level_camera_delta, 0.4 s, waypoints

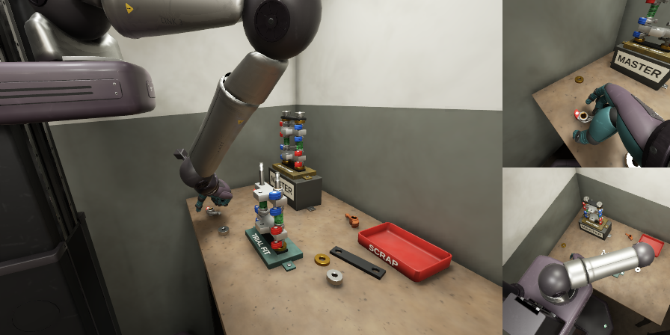R -156 326 666, -41 84 36, 65 0 76, 42, tips 15 8 125, 15 85 125, 6 44 74, -10 40 66, -21 39 59. Base. Camera 372, -2 30 95, 100 6 0

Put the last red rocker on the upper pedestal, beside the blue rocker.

R504528506500501500485t500508500i501489500m500500500r500500500l500500500 B500500500
